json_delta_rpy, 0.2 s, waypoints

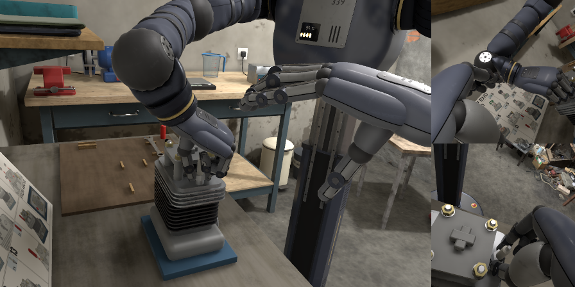R 528 12 1039, -10 -23 -97, -82 57 -5, 3, tips 15 34 124, 16 60 126, 6 44 74, -10 40 65, -22 39 59. L 593 196 1166, 3 -65 -76, -4 76 -65, 96, tips 15 12 123, 21 -106 124, 4 -107 125, -13 -107 121, -28 -103 103. Base. Camera 895 335 1286, -72 -58 -36, -65 76 7

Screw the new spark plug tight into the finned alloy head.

{"right": {"position": {"x": 1.6, "y": 0.4, "z": -0.1}, "rotation": {"roll": -0.1, "pitch": 0.0, "yaw": -6.9}, "grip": 0.00, "thumb": {"thumb_x": 3.5, "thumb_y": 29.0, "thumb_z": -13.5}, "index": {"index_x": 5.5, "index_y": -28.3, "index_z": -14.4}, "middle": {"middle_x": 0.0, "middle_y": -0.1, "middle_z": -2.5}, "ring": {"ring_x": 0.0, "ring_y": 0.0, "ring_z": -2.8}, "little": {"little_x": 1.1, "little_y": 0.0, "little_z": -2.5}}, "left": {"position": {"x": 0.2, "y": -0.2, "z": 0.0}, "thumb": {"thumb_x": 0.5, "thumb_y": -0.8, "thumb_z": 0.6}, "index": {"index_x": 0.0, "index_y": -0.1, "index_z": 0.1}, "middle": {"middle_x": -0.5, "middle_y": 0.5, "middle_z": 0.5}, "little": {"little_x": -0.2, "little_y": -1.7, "little_z": -0.5}}}
